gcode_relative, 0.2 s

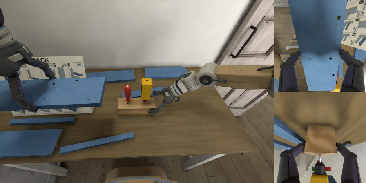R 444 -83 47, -1 71 -70, -100 -1 0, 62, tips 0 -39 145, 0 40 146. L 339 275 290, 0 0 -100, 100 2 0, 103, tips 0 59 147, 0 -60 147. Base. Camera 102 -3 544, 66 -2 -75, -4 -100 0

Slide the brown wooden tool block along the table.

T1 G91 G1 X9.1 Y23.5 Z0.0 A0.0 B0.0 C0.0 S47.7
T2 G91 G1 X0.0 Y0.0 Z0.0 A0.0 B0.0 C0.0 S87.9
